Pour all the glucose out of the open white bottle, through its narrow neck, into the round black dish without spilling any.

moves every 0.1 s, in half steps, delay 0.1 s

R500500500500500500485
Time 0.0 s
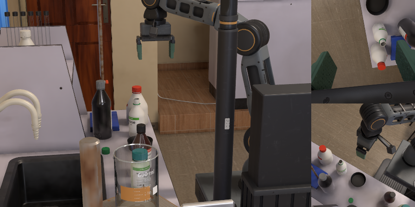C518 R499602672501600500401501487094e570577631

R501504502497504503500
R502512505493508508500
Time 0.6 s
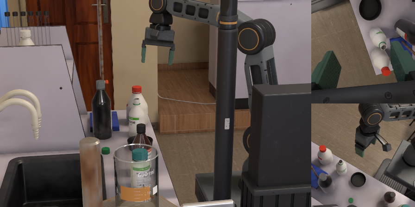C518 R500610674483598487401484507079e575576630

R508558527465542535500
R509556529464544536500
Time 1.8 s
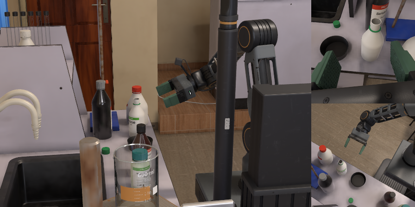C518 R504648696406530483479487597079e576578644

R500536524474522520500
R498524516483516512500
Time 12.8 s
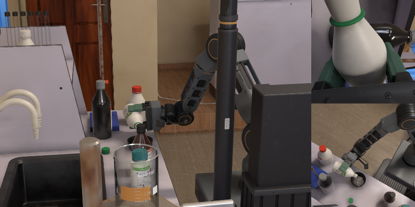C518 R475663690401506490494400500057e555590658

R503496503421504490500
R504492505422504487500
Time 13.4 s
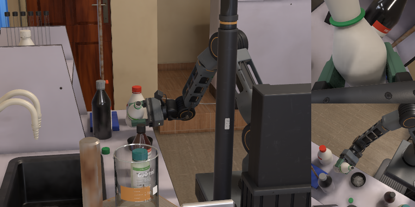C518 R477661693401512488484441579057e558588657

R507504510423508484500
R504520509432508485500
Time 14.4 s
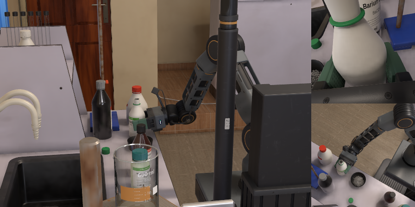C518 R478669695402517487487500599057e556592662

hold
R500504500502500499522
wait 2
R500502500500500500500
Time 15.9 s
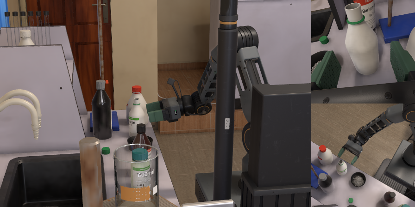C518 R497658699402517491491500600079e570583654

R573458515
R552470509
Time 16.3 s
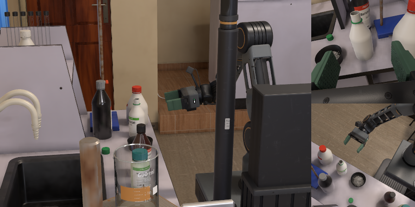C518 R511650701402517492492500600090e577580649

hold
hold
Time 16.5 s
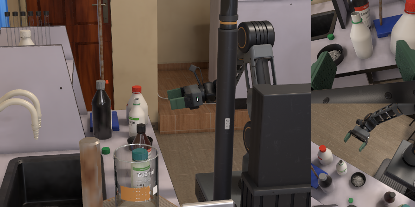C518 R512650702402517492492500600094e577580649

hold
hold
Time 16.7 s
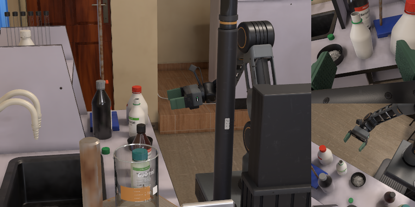C518 R511650702402517492492500600094e577580649

hold
hold
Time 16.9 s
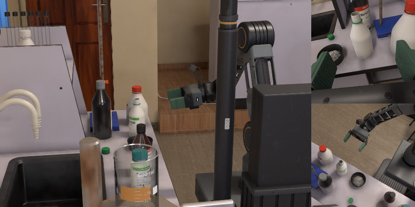C518 R511650702402517492492500600094e577580649

hold
hold
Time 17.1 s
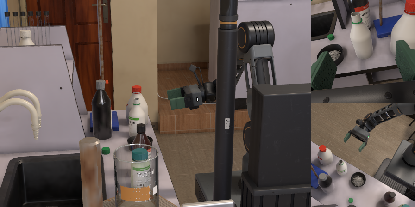C518 R511650702402517492492500600094e577580649

hold
hold
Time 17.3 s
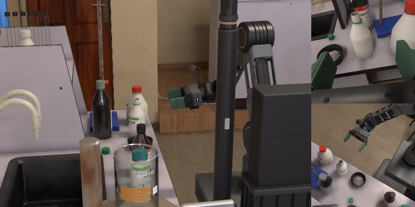C518 R511650702402517492492500600094e577580649

done
